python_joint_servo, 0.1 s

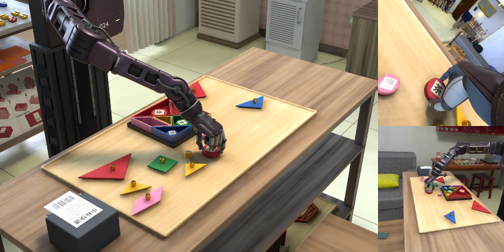R joints 87 31 -117 69 75 -29 36, 640 -143 27, 0 0 -100, 95 31 0, 29, tips 12 11 104, 13 69 105, 5 37 62, -8 34 55, -18 33 50. Torso joints 618. Base. Camera 1377 -1167 838, -54 68 -51, 79 62 -1
arm.servo_j([1.523, 0.545, -2.044, 1.209, 1.309, -0.507, 0.627])
arm.gripper.move(0.029)
arm.move_thumb(0.012, 0.011, 0.104)
arm.move_index(0.013, 0.069, 0.105)
arm.move_middle(0.005, 0.037, 0.062)
arm.move_ring(-0.008, 0.034, 0.055)
arm.move_little(-0.018, 0.033, 0.050)
torso.move(0.618)
base.move(0.000, 0.000, 0.000)

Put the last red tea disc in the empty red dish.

arm.gripper.move(0.014)
arm.move_thumb(0.013, 0.016, 0.104)
arm.move_index(0.014, 0.063, 0.106)
arm.move_middle(0.005, 0.037, 0.060)
arm.move_ring(-0.009, 0.034, 0.053)
arm.move_little(-0.018, 0.033, 0.048)
